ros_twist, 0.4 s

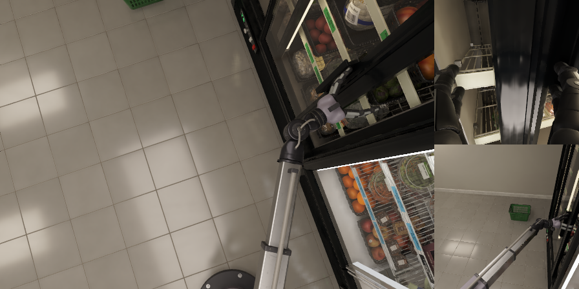R 156 -1125 1219, -52 -85 0, 85 -52 0, 126, tips 18 -74 147, 18 74 147, -18 74 147, -18 -74 146. Camera 433 -648 2219, 6 -12 -99, -90 -44 0

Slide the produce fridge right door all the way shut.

twist: {linear: {x: -0.085, y: 0.146, z: -0.001}, angular: {x: 0.00, y: 0.00, z: -0.61}}
gripper: {position: 0.126}
thumb: {thumb_x: 0.000, thumb_y: 0.000, thumb_z: 0.000}
index: {index_x: 0.000, index_y: 0.000, index_z: 0.000}
middle: {middle_x: 0.000, middle_y: 0.000, middle_z: 0.000}
ring: {ring_x: 0.000, ring_y: 0.000, ring_z: 0.000}
